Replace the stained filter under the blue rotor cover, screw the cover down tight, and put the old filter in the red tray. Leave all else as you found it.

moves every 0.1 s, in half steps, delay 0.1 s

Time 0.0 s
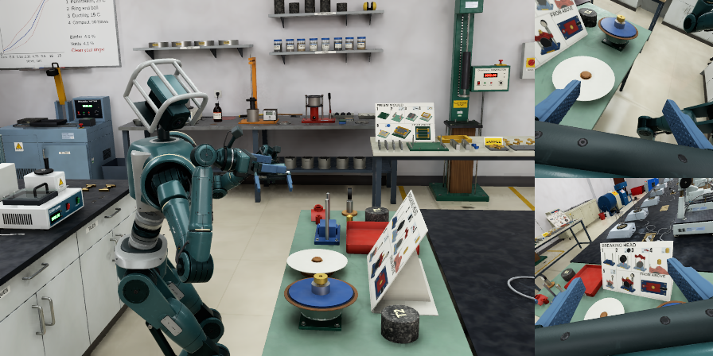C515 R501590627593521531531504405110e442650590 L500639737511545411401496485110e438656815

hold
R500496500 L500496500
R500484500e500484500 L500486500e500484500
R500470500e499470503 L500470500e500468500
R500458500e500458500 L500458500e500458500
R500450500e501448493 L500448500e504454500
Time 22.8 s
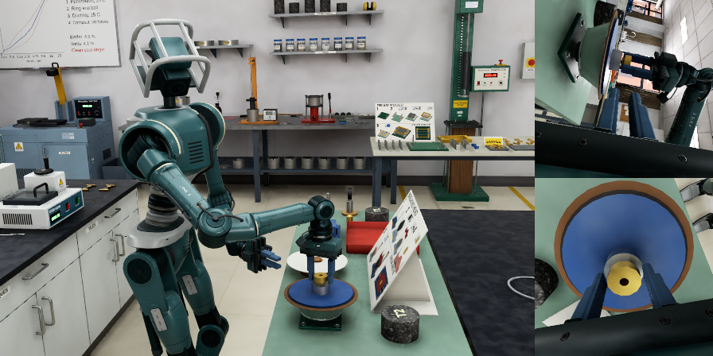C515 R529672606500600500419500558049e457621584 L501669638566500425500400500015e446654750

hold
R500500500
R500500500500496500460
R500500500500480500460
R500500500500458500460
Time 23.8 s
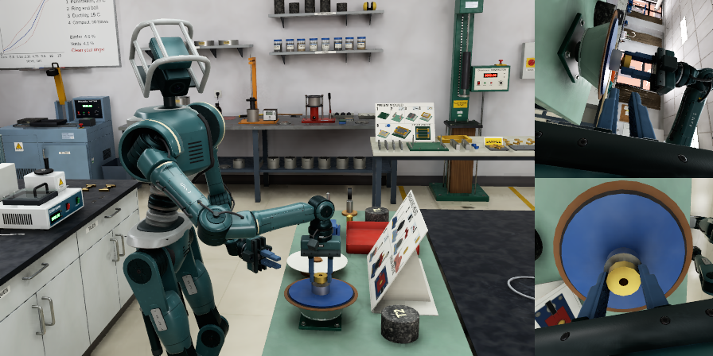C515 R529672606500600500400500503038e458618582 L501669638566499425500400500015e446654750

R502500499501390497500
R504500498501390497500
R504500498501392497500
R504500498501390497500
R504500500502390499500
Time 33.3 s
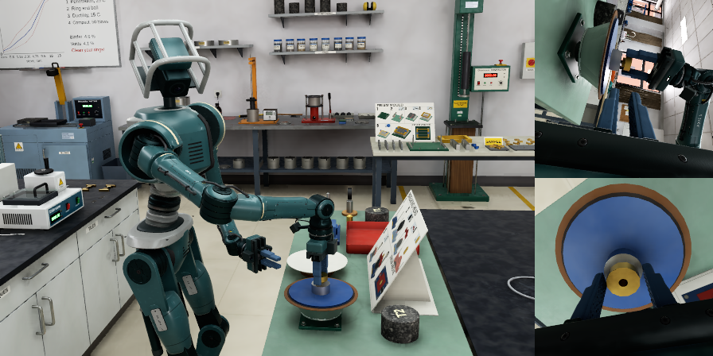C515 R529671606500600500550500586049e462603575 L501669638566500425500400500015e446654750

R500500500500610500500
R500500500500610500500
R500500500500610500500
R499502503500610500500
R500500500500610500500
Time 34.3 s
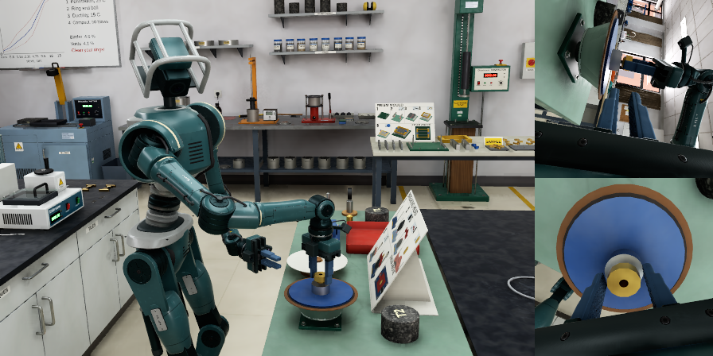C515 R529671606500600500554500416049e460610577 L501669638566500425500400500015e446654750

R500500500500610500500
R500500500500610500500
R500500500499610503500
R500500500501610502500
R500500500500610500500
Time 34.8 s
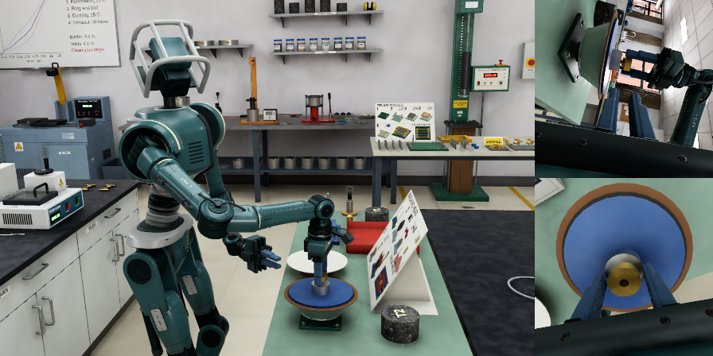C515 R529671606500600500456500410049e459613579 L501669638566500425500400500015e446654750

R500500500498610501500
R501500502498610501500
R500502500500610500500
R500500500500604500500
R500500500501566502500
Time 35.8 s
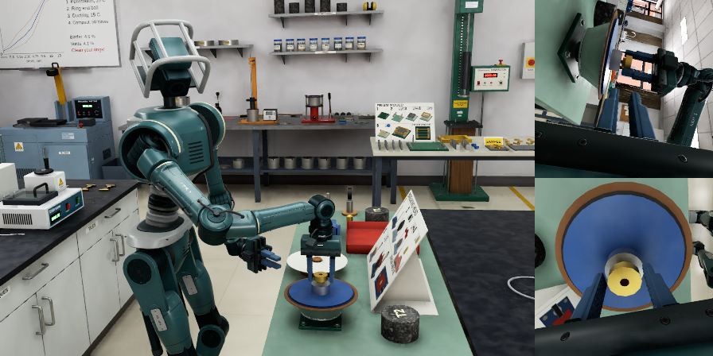C515 R529671606500600500402500519049e458618582 L501669638566500425500400500015e446654750

R500498500500428500460e500494496
R502498499500402500461
R502498499500390500500
R502498499502388499500
R502498499502386499500
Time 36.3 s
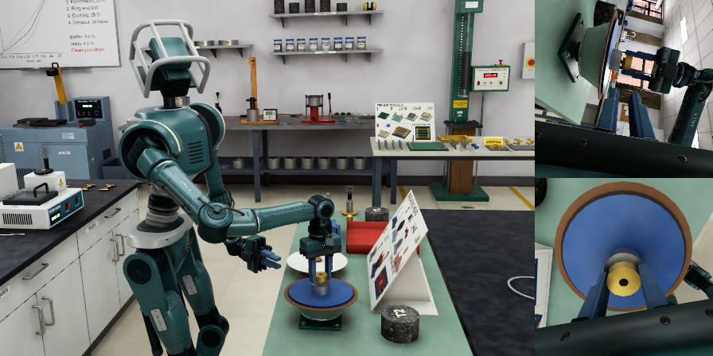C515 R529671606500600500413500451038e459616580 L501669638566500425500400500015e446654750

R502498499502388499500
R503498501502388499500
R503498501502388499500
R503498501502388499500
R503498501502388499500
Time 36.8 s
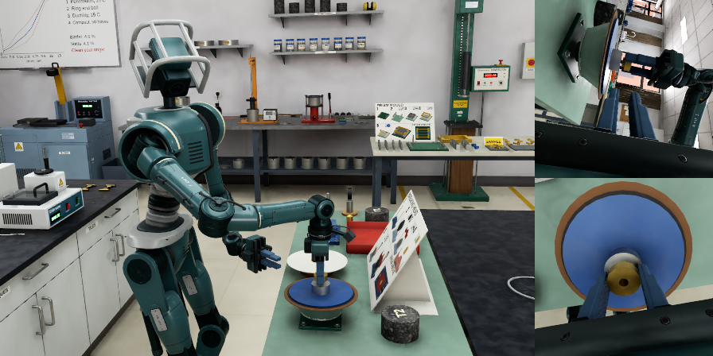C515 R529671606500600499498499400038e460611578 L501669638566500425500400500015e446654750

R503498501502388499500
R503498501502388499500
R504498503502388499500
R502498504503388501500
R502498504503388501500
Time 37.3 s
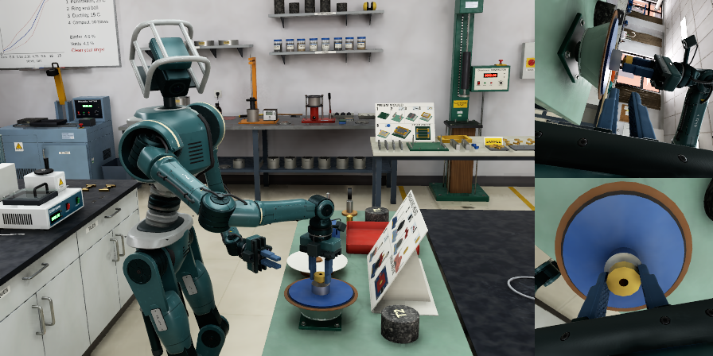C515 R529671606500600499585499447038e461607576 L501669638566500425500400500015e446654750

R502496504503388501500
R502496504503388501500
R501496502503388501500
R499496503503388501500 L500500500
R499496503503388501500
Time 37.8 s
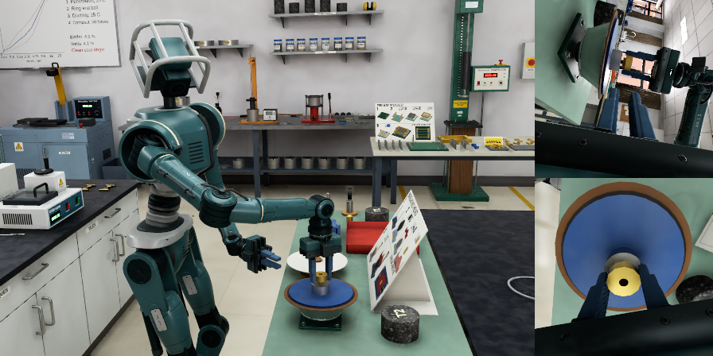C515 R529671606500600499593500537038e461604576 L501669638566500425500400500015e446654750

R501496502503388501500
R501498502500396500500
R498494501500434500500
R498492501500474500500
hold
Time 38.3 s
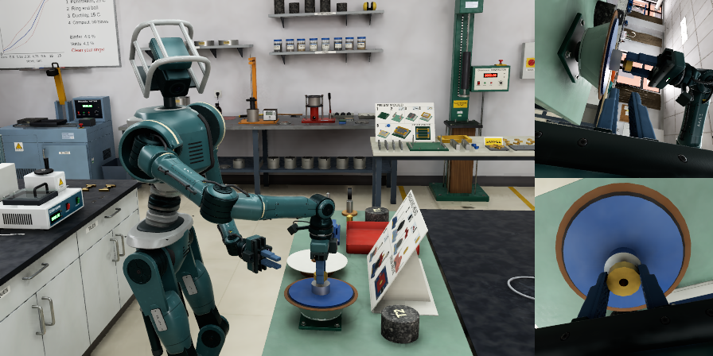C515 R529671606500600500522500598038e462602575 L501669638566500425500400500015e446654750

hold
hold
R500476500500502500500
R500456504500506500500
R505456518500516500500
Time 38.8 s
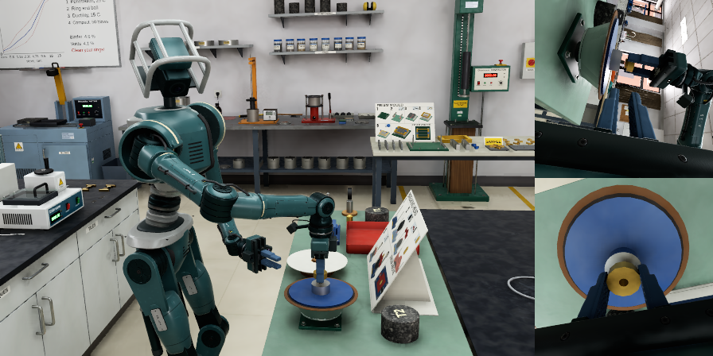C515 R529668606500600500518500598038e462601575 L501670638566500425500400500015e446654750

R505474531498526501500
R511482546500538500500
R513488554500548500500
R514494561500554500500
R514502565500558500500
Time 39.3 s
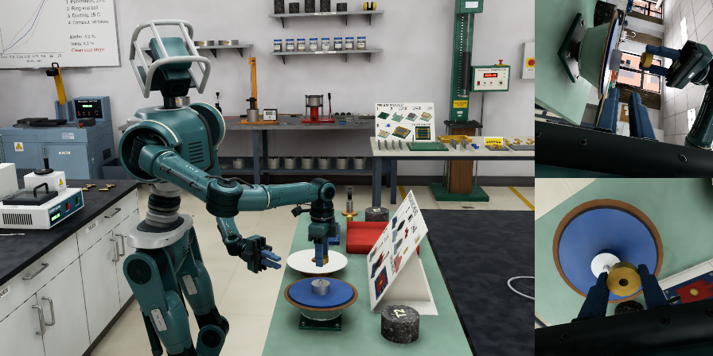C515 R531661614500600500540500592038e466599578 L501669638566500425500400500015e446654750

R514516570500560500500
R514528570500560500500
R514544570500560500500
R515556567500560500500
R514566565500556500500
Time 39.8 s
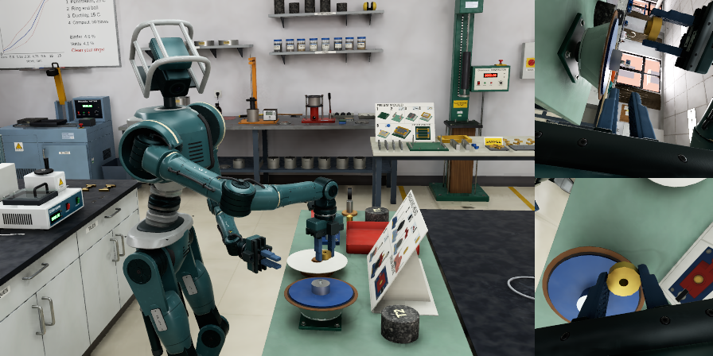C515 R535667633500600500585500553038e474604592 L501669638566500425500400500015e446654750

R513570559499550498500
R509570547499542498500
R507570535500532500500
R506570520502518499500
R503568510501508497500
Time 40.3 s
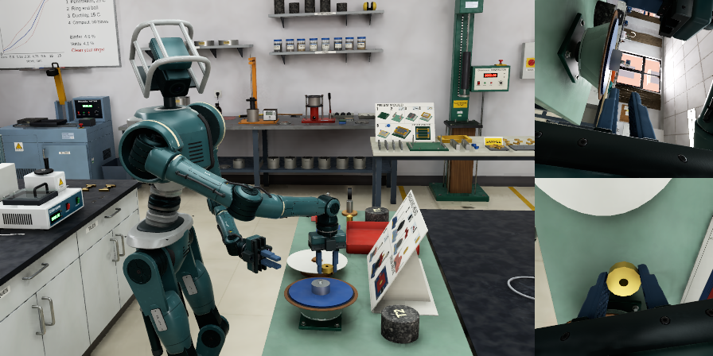C515 R538685647499600500599501513038e477612609 L501669638566500425500400500015e446654750

R501556502
R500542500
R502530499
R500524500
R500514500
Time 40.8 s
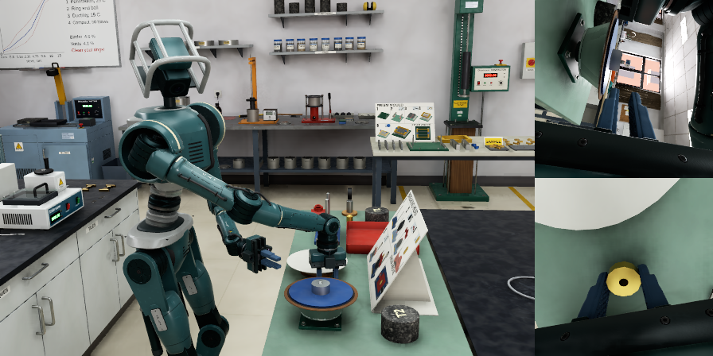C515 R539699648500600500600500509038e476617618 L501669638566500425500400500015e446654750

hold
hold
hold
hold
R500500500500500500524
hold
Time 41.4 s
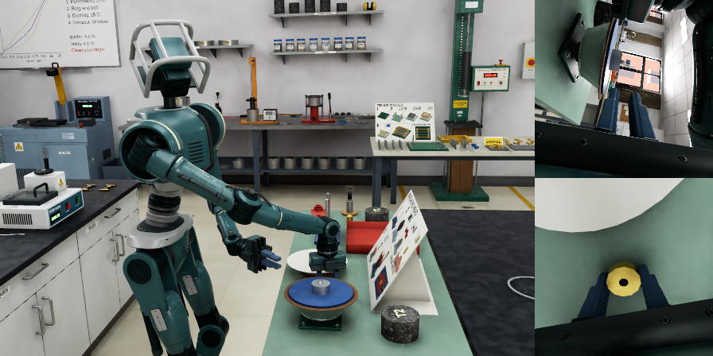C515 R539701648500600500600500509038e475618619 L501669638566500425500400500015e446654750

R500500500
hold
hold
hold
R500494500
R500470500
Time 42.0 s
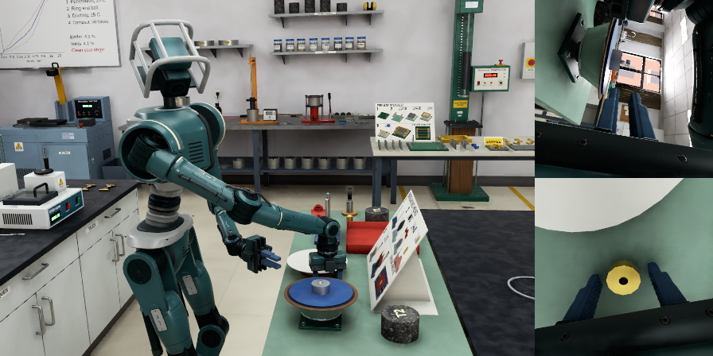C515 R539701648500600500600500509062e475618619 L501669638566500425500400500015e446654750

R501442497500502500518e499488460
R494424485505512497500
R488416472514522493500
R481422456521534489500
R477432447527544486500
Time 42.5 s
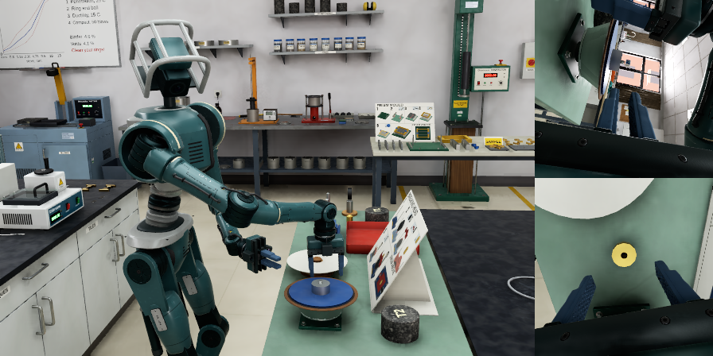C515 R537684645505600506600495498080e474615604 L501669638566500425500400500015e446654750

R473438440530550484500
R474440437532552483500
R474450432532554483500
R474462432532554483500
R475476432534554482500
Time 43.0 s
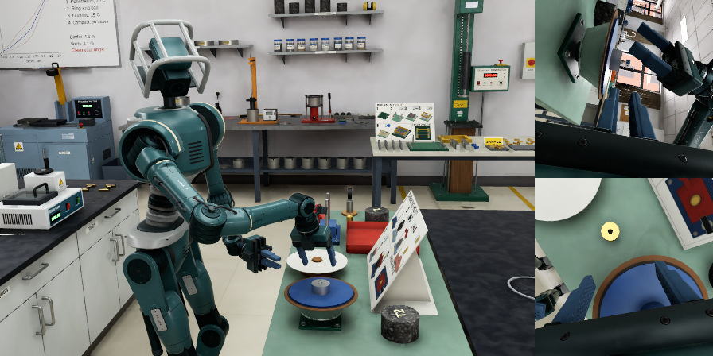C515 R530668628529592525586486451080e454615575 L501669638566500425500400500015e446654750

R477488431534552482500
R475498432532552483500
R476504433527550483500
R481506442524542485500
R484506452520534487500
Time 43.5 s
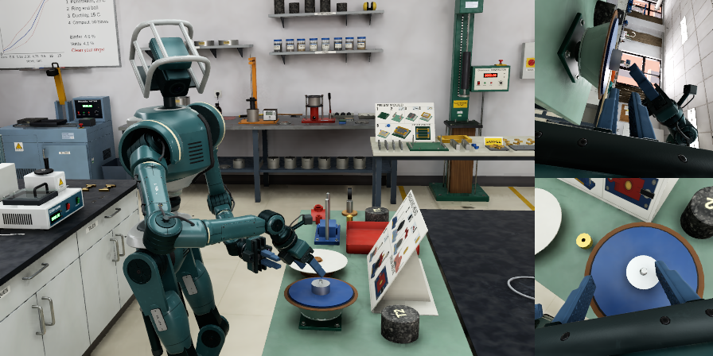C515 R524666611554579529555493416080e428615561 L501669638566500425500400500015e446654750

R489506465516524492500
R492504477511516494500
R496502488
hold
hold
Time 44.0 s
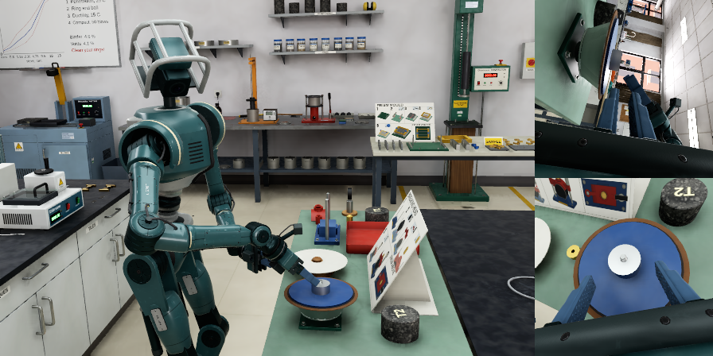C515 R521667603566571526536501407080e418614558 L501669638566500425500400500015e446654750

R516518505500502500500
R530534509
R535538511500502500500
R532534510
R526530511
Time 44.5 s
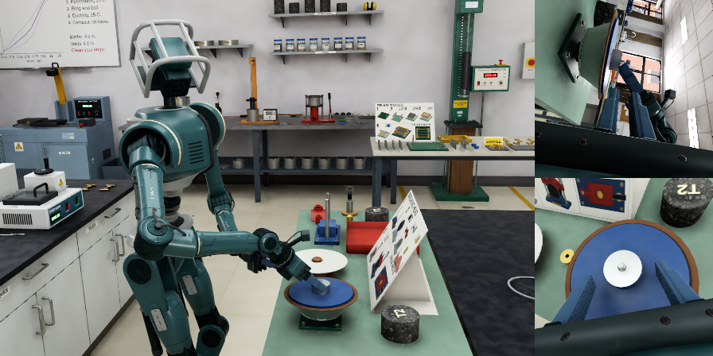C515 R526672605566571525535501406080e422619562 L501670638566500425500400500015e446654750

R521524509
R513512504
R504504500
hold
R498500501499500498460
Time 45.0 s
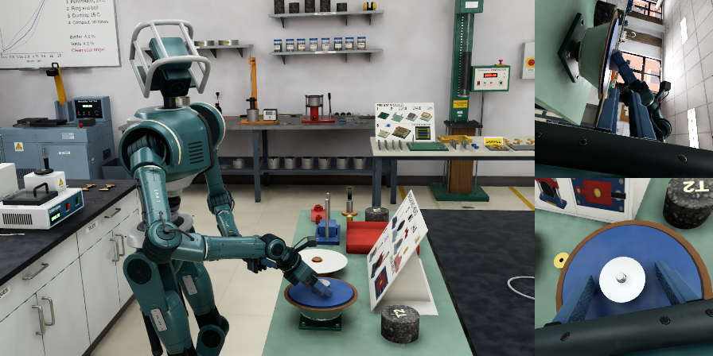C515 R531678606566571525535501406080e427623565 L501669638566500425500400500015e446654750

R500500500499500498460
R500500500500500500460
R500500500501500502460
R500500500500500500460
R501500497498500501460
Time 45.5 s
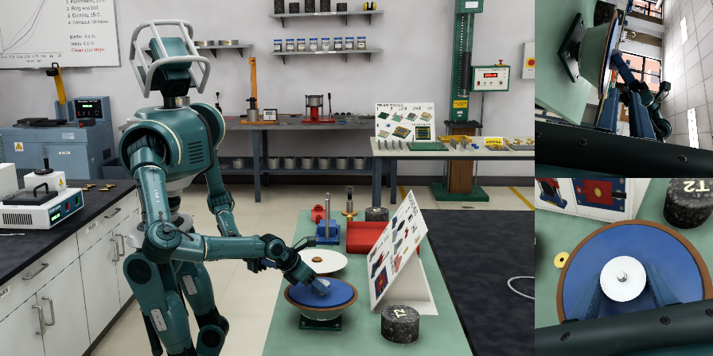C515 R531678607566571525535500406053e426623565 L501669638566500425500400500015e446654750

R500500500500500500490
R500500500500500500490
R500500500500500500490
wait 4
R500482500
R500466500
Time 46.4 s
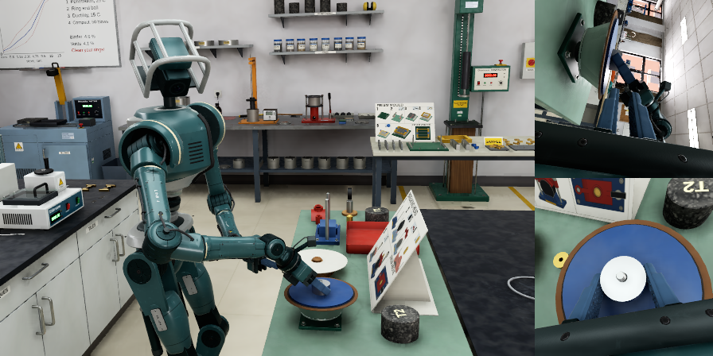C515 R531678606566571525535500406053e426623565 L501669638566500425500400500015e446654750

R502454499
R500450500
R501438497
R507430492500502500500
R527444466500510500500
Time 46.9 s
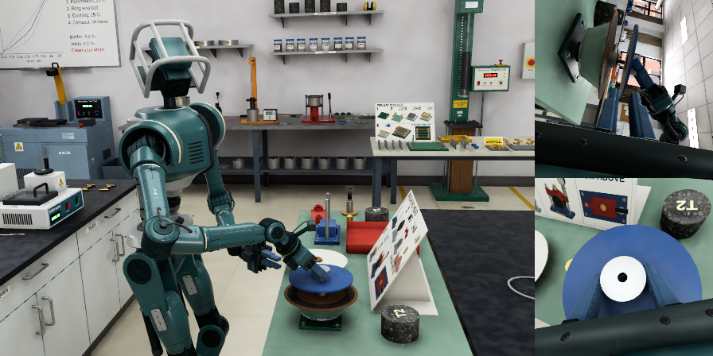C515 R531664606566571524535500406053e426619563 L501669638566500425500400500015e446654750

R549468438502518499500 L502502499
R564486419501522497500 L512514489
R569494412499524498500e539494509 L522528477501502502500
R570498409500524500500 L529534474
R570498409500524500500 L529534474
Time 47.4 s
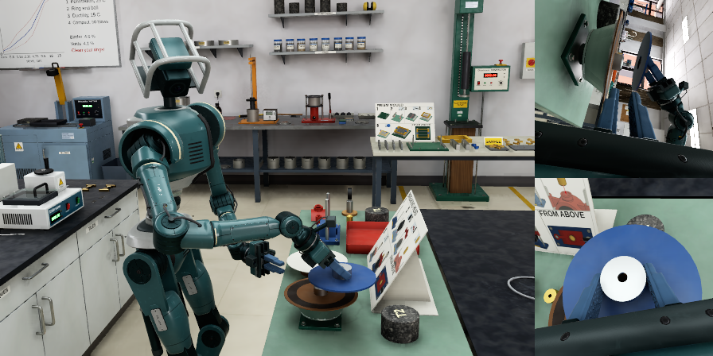C515 R545658587569571513518500402053e433616563 L504673635565500424501400500015e449654748

R568498410499524498500 L527532474
R569496412499524498500 L522528477
R566496414499524498500 L514518488
R559496422497522499500 L505506497
R544498441497516499500
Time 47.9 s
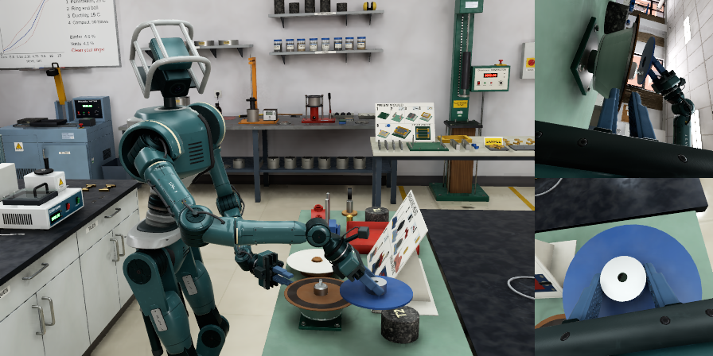C515 R563659563570571498496501400053e448614570 L510680630565500424501400500015e456653739

R531498459499512498500
R516498478
hold
hold
hold
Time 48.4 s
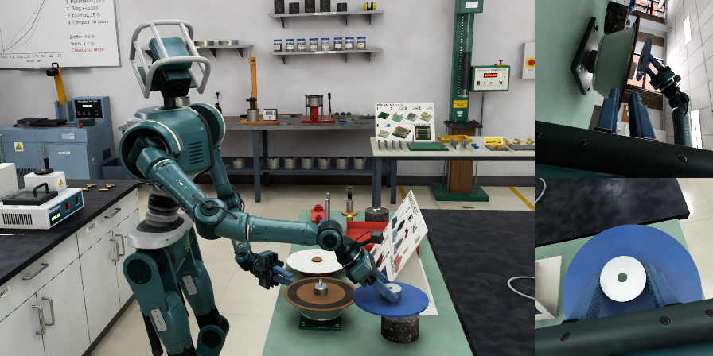C515 R569659556570571493489500401053e457611575 L510680629565500424501400500015e456653739

L507500492
L516500483502500499500
L518498479
L518500482
L510500488
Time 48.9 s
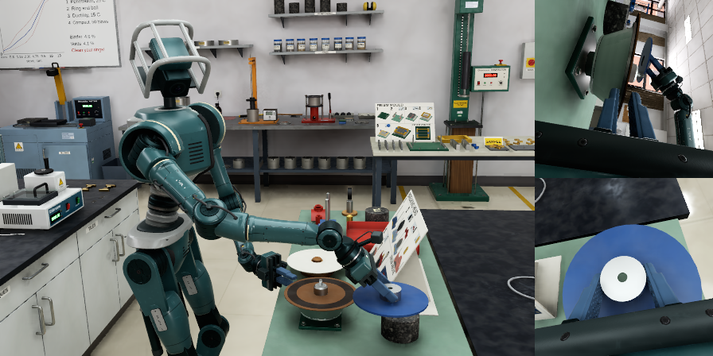C515 R569659556570571492489500401053e457612575 L513680626565501424500400499015e458653736

hold
hold
L498500501500500500485
hold
L500500500
hold
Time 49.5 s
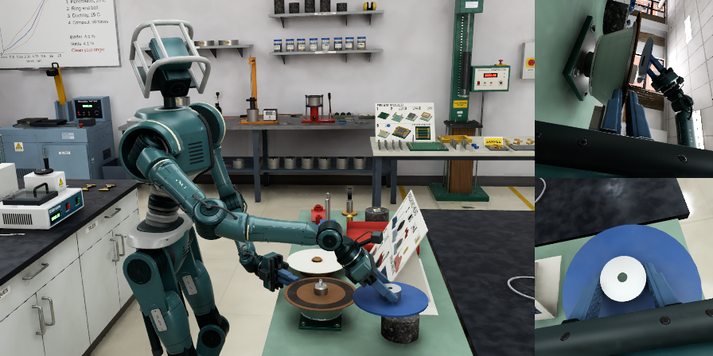C515 R569659556570571492489500401053e457612575 L514680625565501424500400499003e458652734

hold
hold
L500484500
L500466500
L500456500
L501452502
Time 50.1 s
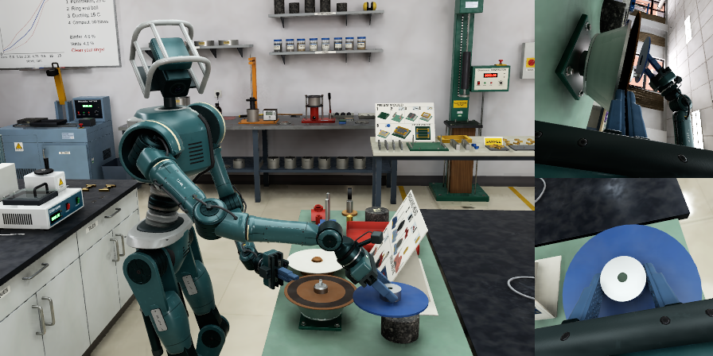C515 R569659556570571492489500401053e457612575 L514677625565501424500400499001e457653735

L501440502
L505426504498498501500
L513428516497496506500
L522436529496494509500
L531446542496494513500
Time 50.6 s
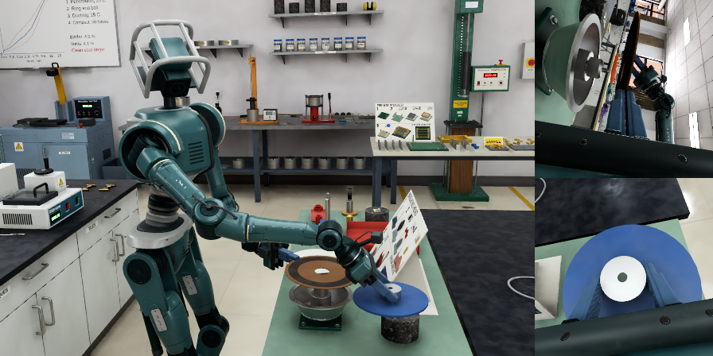C515 R569659556570571493489500401053e457612575 L515660626566502425503400500001e450655737

L535452549496492518500
L533460555497490520500
L529464555499490519500
L527468560499488516500
L530468566499486516500
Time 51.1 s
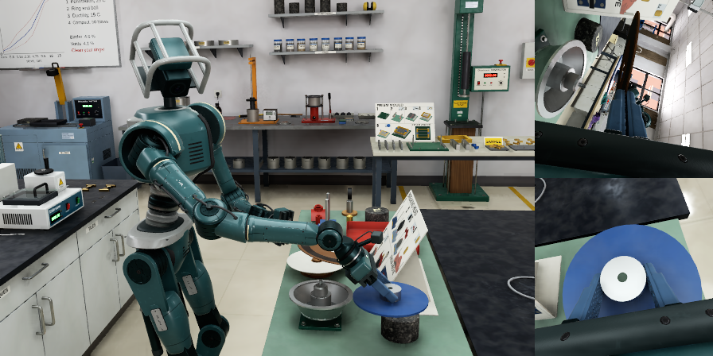C515 R569659556570571493489500401053e457612575 L524648640571512430519402503001e461651749

L531470572499484516500
L531470576501482515500
L529474577503480514500
L527476578502480512500e514478540
L527478581502480512500e511478542
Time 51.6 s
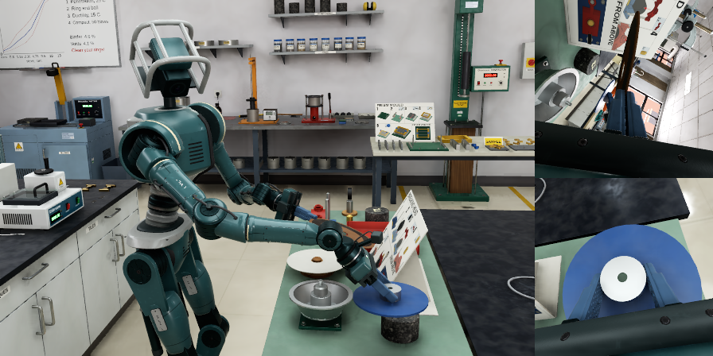C515 R569659556570571493489500401053e457612575 L531641659578524442533406506001e466646760

L527480583502480512500
L529482586505478513500
L531482590505476513500
L529484586504476512500
L527488581505478509500
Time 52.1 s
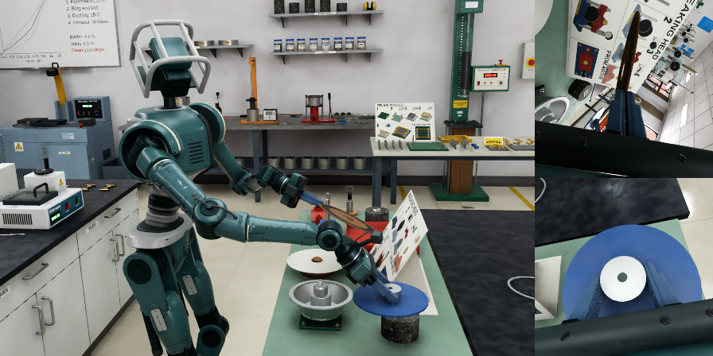C515 R569659556570571493489500401053e457611575 L539635682584536459543410510001e468640771

L530492588507476510500
L532492596506474511500
L531494590506474511500
L530498579506476508500
L534502582508474507500
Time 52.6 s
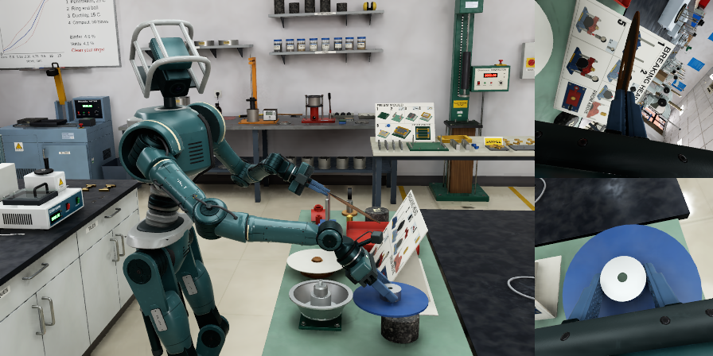C515 R569659556570571492489500401053e457611575 L547633705587546480549414516001e469634780

L538506591509472509500
L538508586509472509500
L535512572508476507500
L540518567509474504500
L546524571511472503500
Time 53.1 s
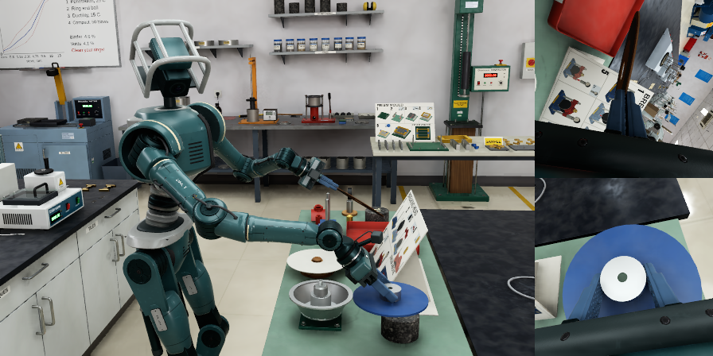C515 R569659556570571492489500401053e457611575 L557635726585553504551417522001e471630783

L548530561510474502500
L546532548510476502500
L549540538511478499500
L553548533511478499500
L553552524510480497500
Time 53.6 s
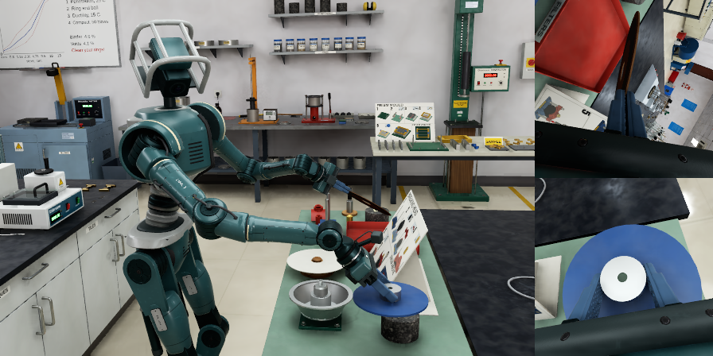C515 R569659556570571492489500401053e457611575 L570643741580553529547416526001e475631778

L552550513511482494500
L556558504511482492500
L564568501511480492500
L555560496510484493500
L540544495506490495500
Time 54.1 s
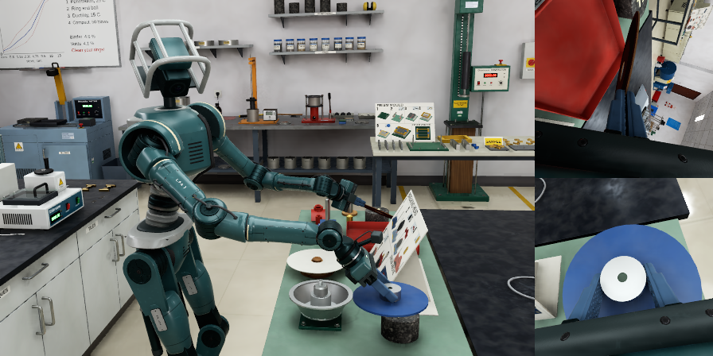C515 R569659556570571492489500401053e457611575 L586659746574546549538411526001e484634762

L521522496503494496500
L505508497501498497500
hold
hold
L500498500
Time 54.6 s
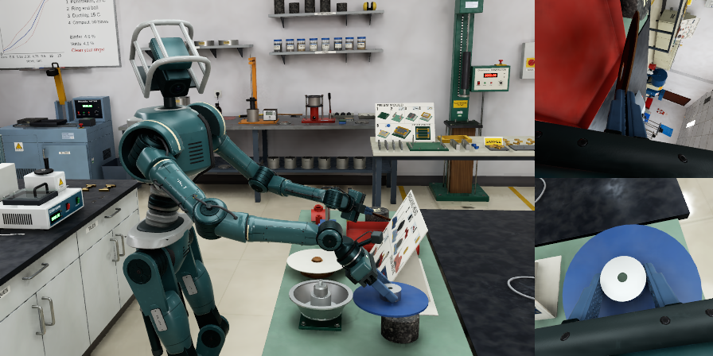C515 R569659556570571492489500401053e457611575 L592665745573542554534409525001e487634753

hold
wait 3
L498522501
L498546501
L498554501500502500500
L500546500
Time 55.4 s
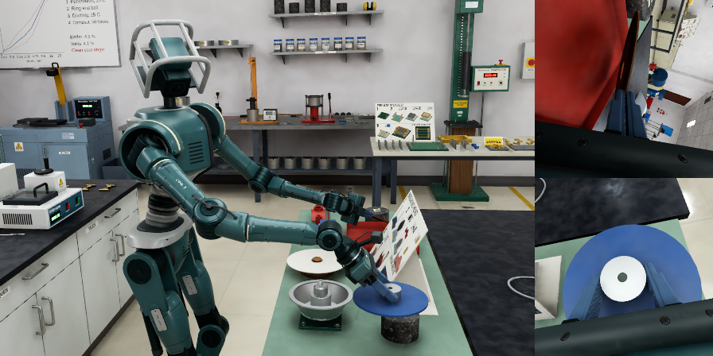C515 R569659556570571492489500401053e457611575 L592670745573542554534409525001e487634752

L498538501
L499530498498500501523
L499524498495500507500
L496520497490500515500
L496518497487500518500
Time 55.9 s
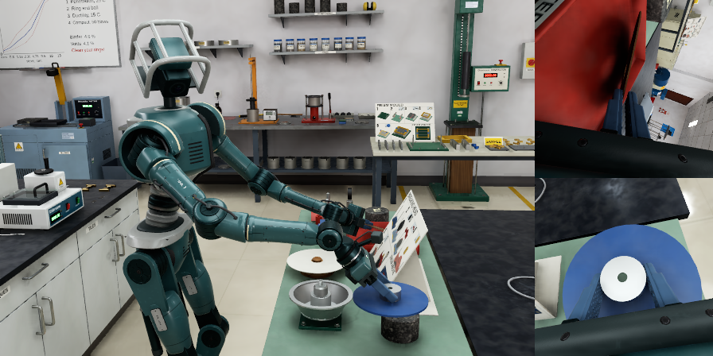C515 R569659556570571492489500401053e457611575 L592680745572544553536410526011e487635748

L495522498487500518500
L494526497487500518500
L494528497487500518500
L494528497486500516500
L495528496486500516500
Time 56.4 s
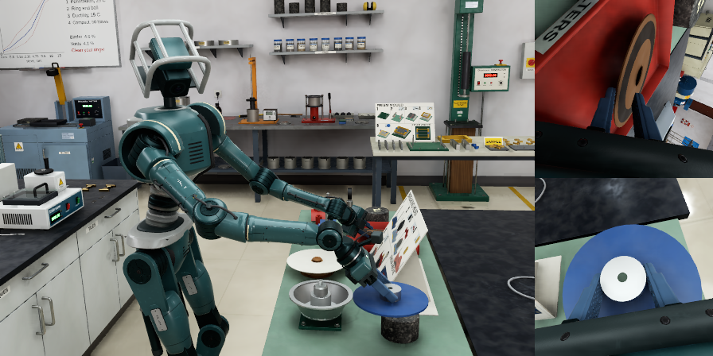C515 R569659556570571492489500401053e457611575 L591686744564561547550421536024e489634747

L496530497487500518500
L496528497487500518500
L495526498489500517500
L496520500490500515500
L497510499
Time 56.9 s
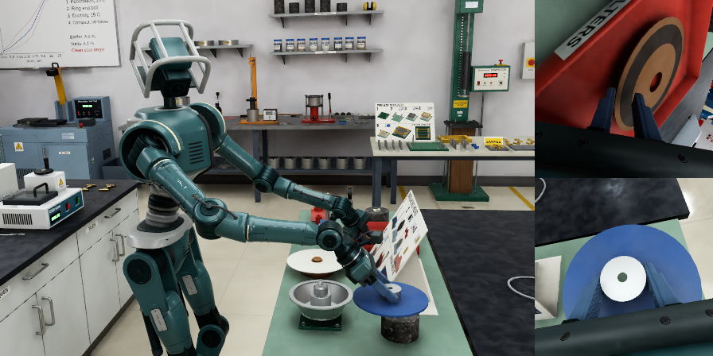C515 R569659556570571492489500401053e457611575 L590693743554575539561434544024e492631744

L500502500
hold
hold
L490492494
L483484489
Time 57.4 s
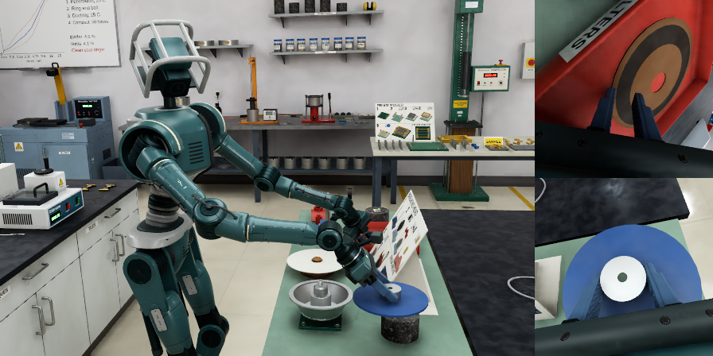C515 R569659556570571492489500401053e457611575 L589695743550579536564438546024e493630743

L482468487
L482454487500500500503e487508532
L470438482499504498500
L453434475500510496500
L430454465502520490500
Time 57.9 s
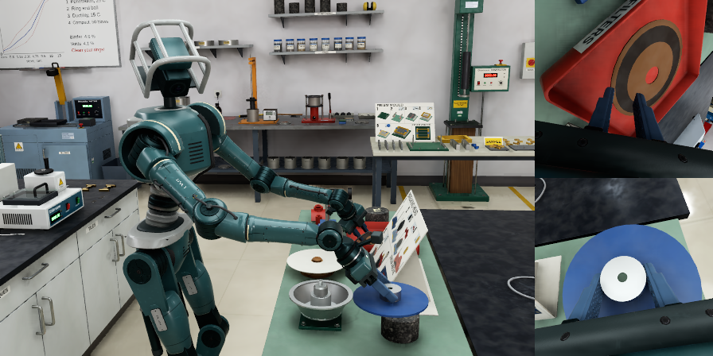C515 R569659556570571493489500401053e457611575 L584685739551578536564438545027e488634751

L412482458503528485500
L403496453502532483500
L405498453502532483500
L405500453502532483500
L402500452502532483500
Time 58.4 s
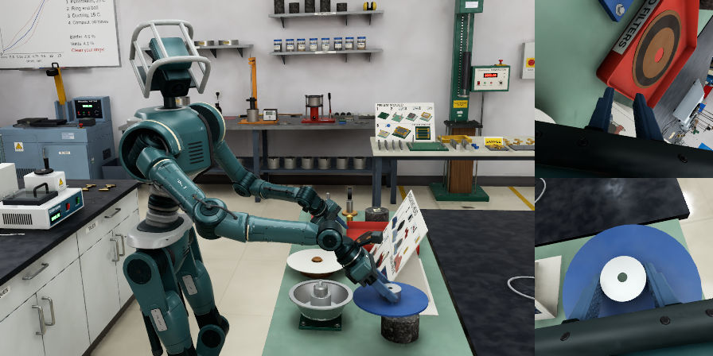C515 R569659556570571493489500401053e457611575 L564679729566571524565430530027e469641768

L402498452502532483500
L404498451502532483500
L404498451502532483500
L402498452502532483500
L400498451502532483500
